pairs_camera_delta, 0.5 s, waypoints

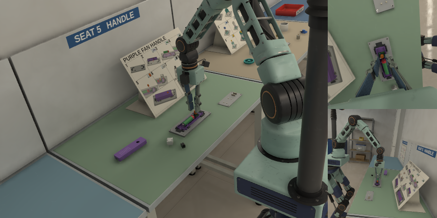R 127 -11 1395, 14 85 51, 76 24 -61, 22. Base. Camera 785, -14 -85 -51

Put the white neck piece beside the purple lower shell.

position x=-106 y=+89 z=-120 rotation rx=-4.6 ry=-28.8 rz=-17.6 grip=+20 | base forward=+0 left=+0 turn_left=+0.0
